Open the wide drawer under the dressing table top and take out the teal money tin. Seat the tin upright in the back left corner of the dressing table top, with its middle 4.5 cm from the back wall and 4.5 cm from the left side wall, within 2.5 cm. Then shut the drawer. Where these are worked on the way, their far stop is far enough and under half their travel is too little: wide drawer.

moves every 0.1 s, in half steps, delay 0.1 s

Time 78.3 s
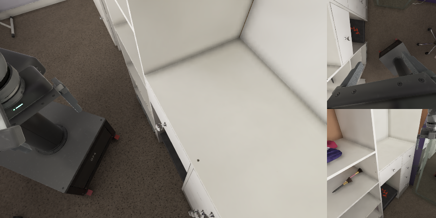C562 R437589287500600498433499426110e352485314

hold
R505506504495496496500
R515518507485488493495
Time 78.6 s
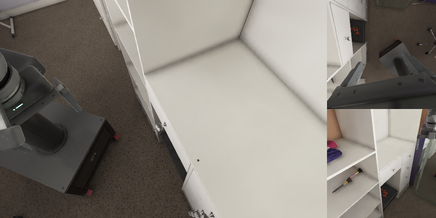C562 R438589287501600497433498426110e352485314

R526536513475478488500
R537552518465468485490
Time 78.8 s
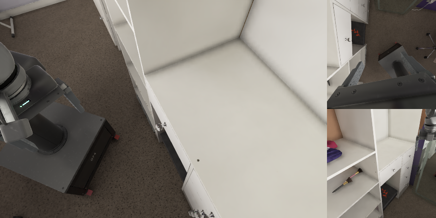C562 R439591288503600491437495423105e352485315

R549562524461460483500
R554568528461454483488
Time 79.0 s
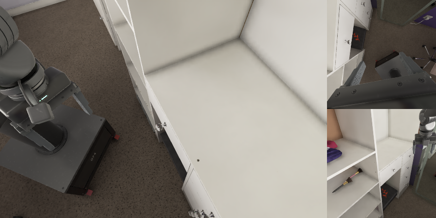C562 R444597290511597479447488416095e354486316

R556570531467454484500
R557570533471454486488
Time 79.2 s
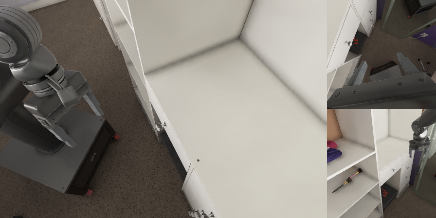C562 R450605293521593469461479411084e359487317

R560572533478452489500
R560576536486452490489
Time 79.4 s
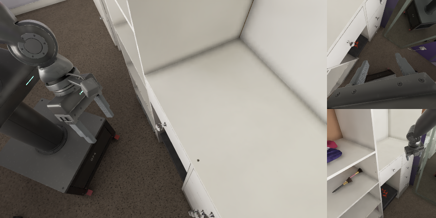C562 R456612296530588464475471408074e365489317

R559578535493452490500
R557576536499452491492e568542482
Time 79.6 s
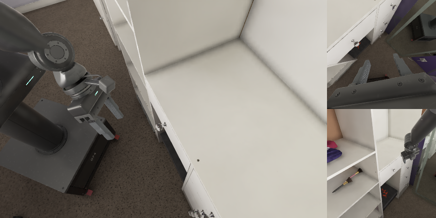C562 R464622301541585468494468406065e377494317

R554574535504454492500e561546462
R550570533510458493500e551552437
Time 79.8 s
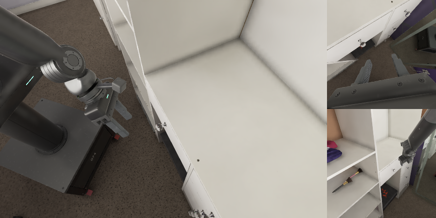C562 R468628304546585474506468405058e380497316

R547568535517458493500e541564405
R546564534523460491500e529578374
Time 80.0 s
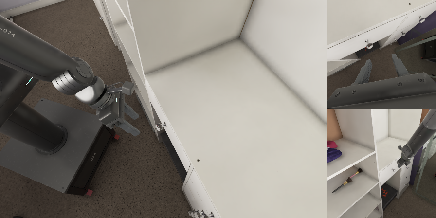C562 R473636308551585485520472406058e386502310

R540552528523466491500e515582372
R529538521520474493500
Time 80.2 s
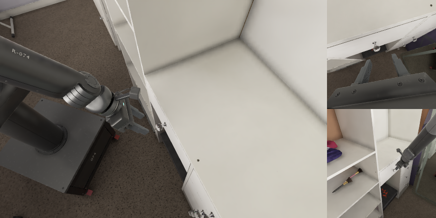C562 R478643312554584500533479408058e390509299

R518522512514484495500
R510508503
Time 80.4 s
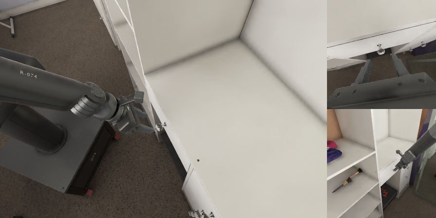C562 R480646314555583510540484410058e391517288

R503500500503498498500
hold
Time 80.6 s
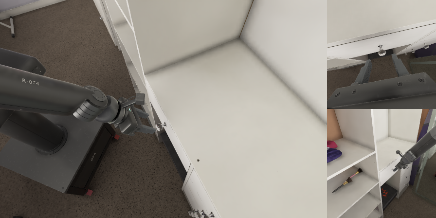C562 R481647314556582512541485410058e391520285

hold
R503502500500500500497
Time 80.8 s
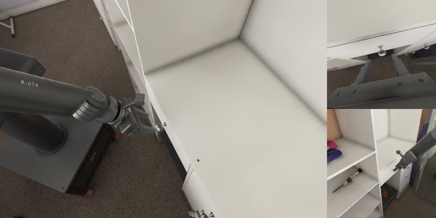C562 R481647314556582513542486410058e391520283

R514516502
R527530508500500500494
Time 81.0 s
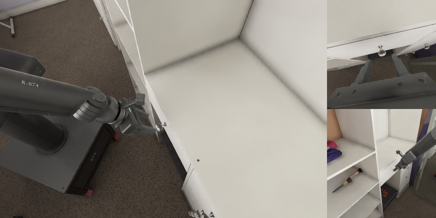C562 R482648314556582513542486410055e392522283

R536538509
R539538510
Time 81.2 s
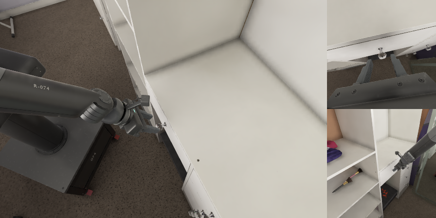C562 R485651315556582513542486410052e394523283

R533534509
R525526507
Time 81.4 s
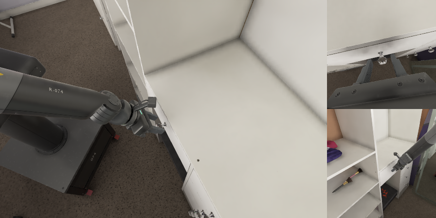C562 R489655316556582513542486410052e398528284

R512514504
hold
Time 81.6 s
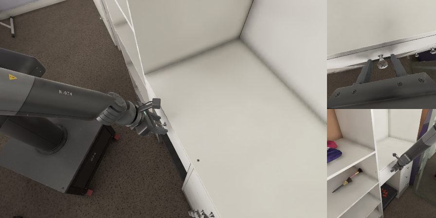C562 R491658317556582513542486410052e401531285

hold
R500498500500500500460
R500500500500500500460
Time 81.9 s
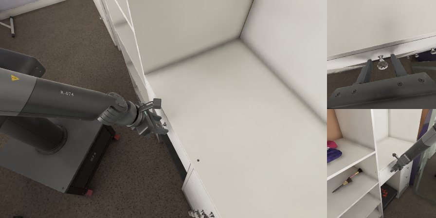C562 R491658317556582513542486410052e401531285

R500500500500500500460
hold
hold
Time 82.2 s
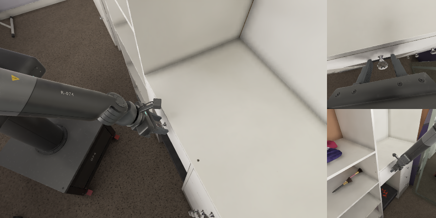C562 R491658317556582513542486410052e401531285

R500498500500500500460
R500498500500500500465
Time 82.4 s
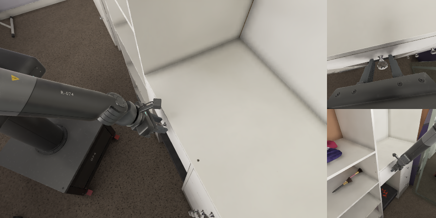C562 R491658317556582513542486410035e401531285

R500500500
hold
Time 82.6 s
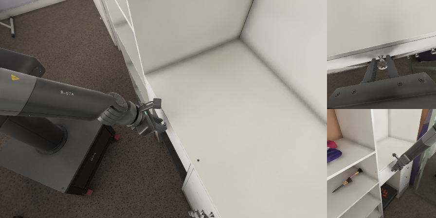C562 R491658317556582513542486410027e401531285

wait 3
R485498493498500501500
R467500484
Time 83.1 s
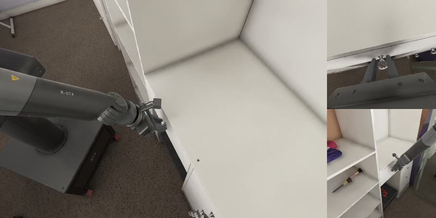C562 R491658317556582513542486410027e401531285

R443500471498502504500
R425500462497502507500
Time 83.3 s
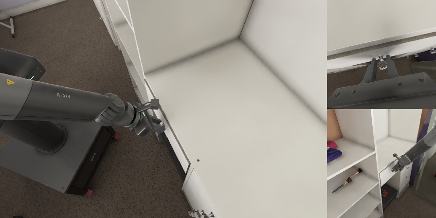C562 R488658316557581513542485410027e400532282

R417500458499502508500
R409500454497502510500
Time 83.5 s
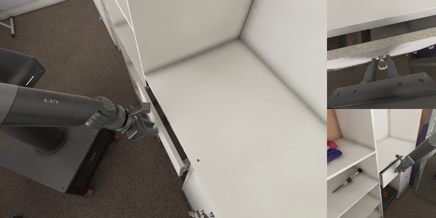C562 R481658312556582512542485410027e396531278

R402500451497502510500
R397500448497502510500
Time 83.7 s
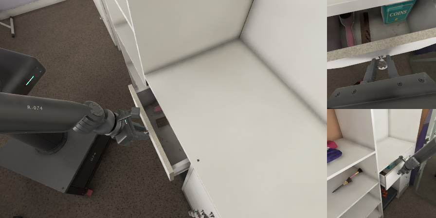C562 R473658308554583511542485410027e391529274

R393500445497502510500e430474466
R393500445497502510500e429474469
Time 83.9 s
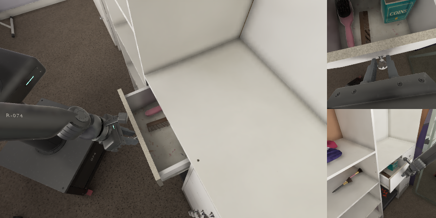C562 R463658304553584510542485411027e384527270

R393500445495502511500e426476471
R396500446495502511500e426478474
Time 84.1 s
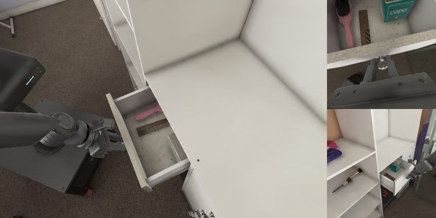C562 R453658299551585510542485411027e376526265

R402500447497504510500
R409500451497504510500e435478487
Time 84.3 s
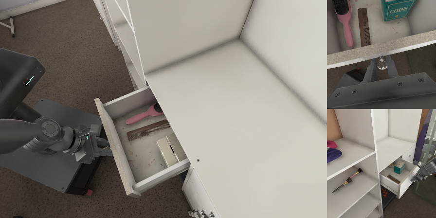C562 R442658293549587508542485411027e364524260

R421500458e443480491
R432500462497502507500e452482497
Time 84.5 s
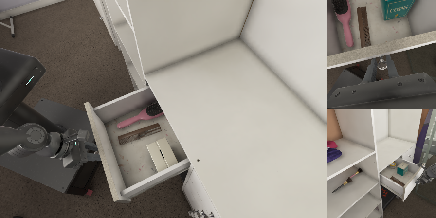C562 R434658290547588508542485411027e358524258

R445500467497502507500e466482504
R457500474
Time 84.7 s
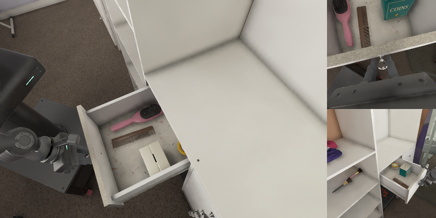C562 R430658288547588508542485411027e355523257

R473500482
R484500487
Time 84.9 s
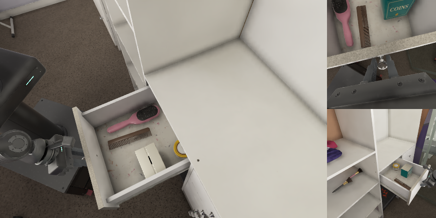C562 R427658287546588508542485411027e352523256

hold
hold
R500500500500500500500
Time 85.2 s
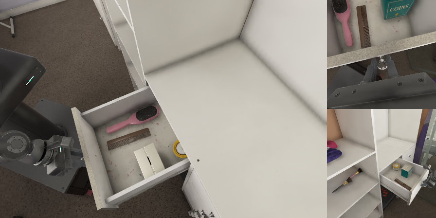C562 R427658286546588508542486411027e352523256

hold
hold
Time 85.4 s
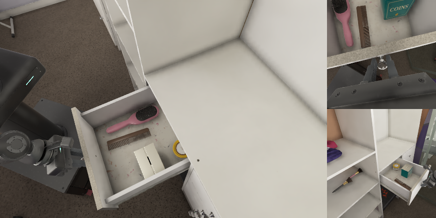C562 R427658286546588507542485411027e352523256

hold
R500500500500500500529
hold
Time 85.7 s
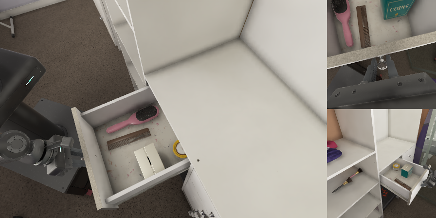C562 R427658286546588507542485411027e352523256

hold
hold
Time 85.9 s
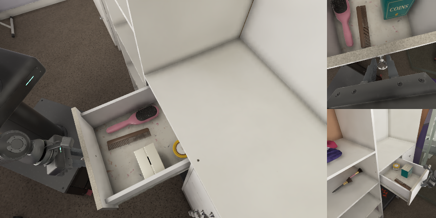C562 R427658286546588507542485410032e352523256

hold
hold
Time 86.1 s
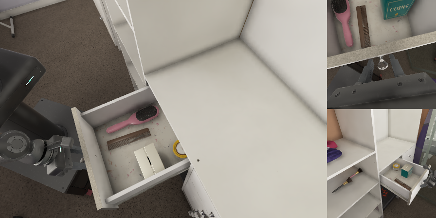C562 R427658286546588507542485411050e352523256

hold
hold
R495492496498500501505
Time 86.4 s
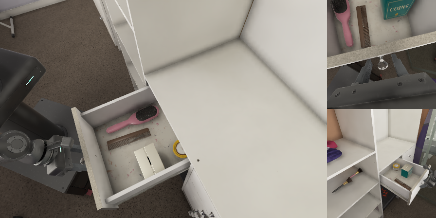C562 R427658286546588507542485411056e352523256

R484474492498504504500
R476452487496508505515
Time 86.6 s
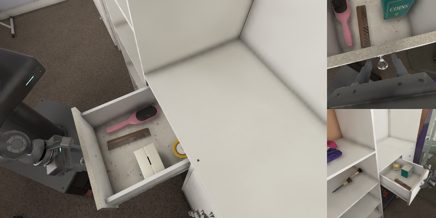C562 R427658286546589507542485411056e352522257

R477426484496518505500
R486410483495528506526
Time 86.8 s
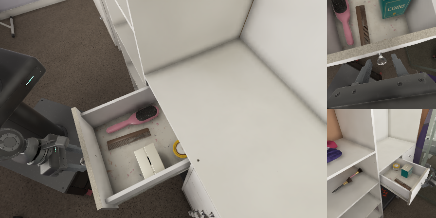C562 R424653285544589505540485410056e350515262

R503412483492540506500
R521426488490548502516
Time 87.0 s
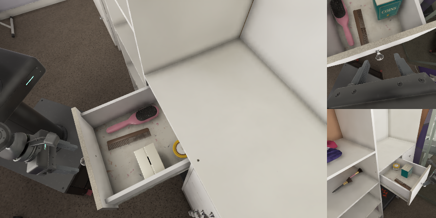C562 R422644283543590499531484406075e349504275

R536444492489552498500
R547458497489552495503
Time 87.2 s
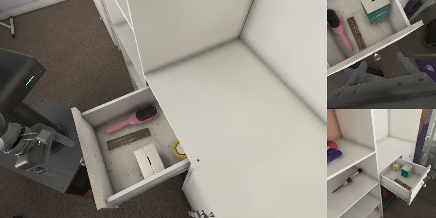C562 R424636282541591488515481403091e352495289

R554472501490552492500
R562482505488550489500
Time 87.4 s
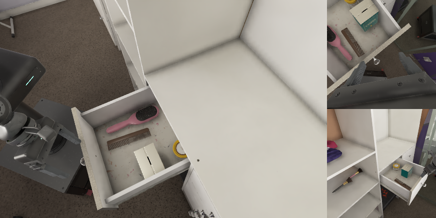C562 R429631281539589477496477403094e356492297

R566494510489548484500
R570500512489548481500
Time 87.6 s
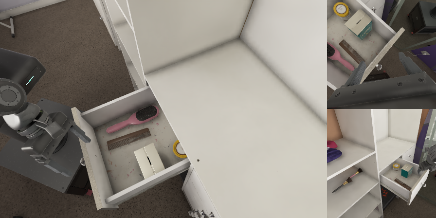C562 R435629282537587467477474406094e361493299

R576504515489546478500
R579508518489544474500
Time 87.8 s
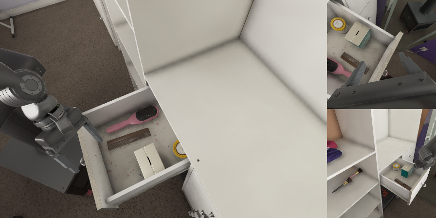C562 R445629283536581454455473415094e372499296

R579512518488542469500
R579516518489540466500
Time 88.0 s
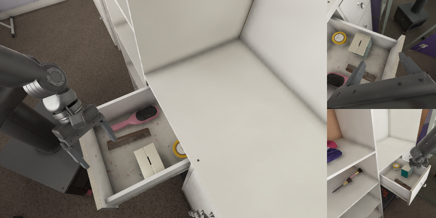C562 R451630285536577448443474422094e377502296

R577518519489538466500
R574516519489536464500
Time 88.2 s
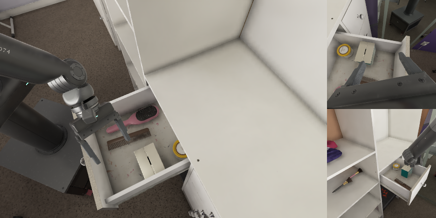C562 R459631286536571439429479433094e386508296

R566514517490530465500e575564513
R555512513491524470500e560558512
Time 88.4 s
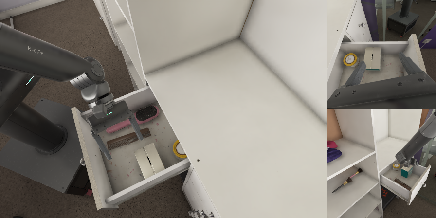C562 R469634289536562430416488446094e399519298

R541510510493518476500
R526506506495510482500
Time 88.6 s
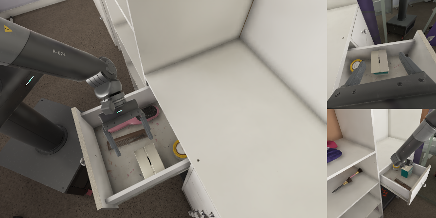C562 R473635290536557426412494452094e402521299

R511502502
hold
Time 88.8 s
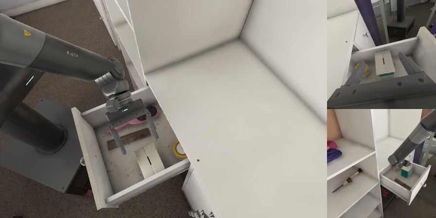C562 R477635291537553424410499456094e406525300

R500500500500500500500
hold
R502504496
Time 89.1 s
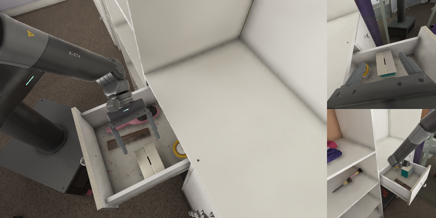C562 R477635291537552423410500456094e406525300

R505518487
R508534477
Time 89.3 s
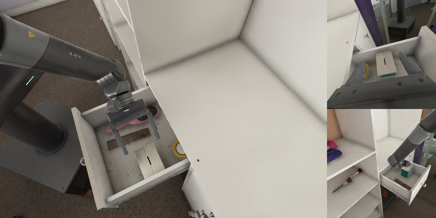C562 R477636290537552423410500456094e406525300

R514552471
R514560471e526552482
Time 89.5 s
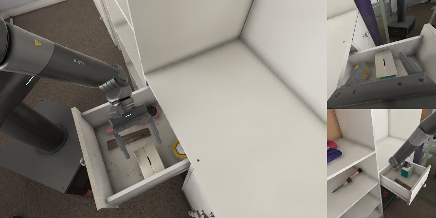C562 R478640288537552423410500456094e408528299

R508562477e525552483
R505554487e522546489
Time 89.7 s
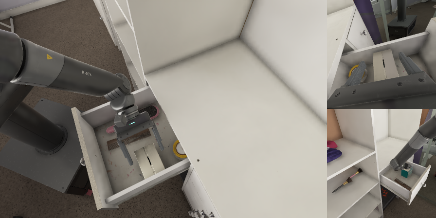C562 R480647284537552423410500456094e410533298

R504548492e520540493
R502540496e517536496
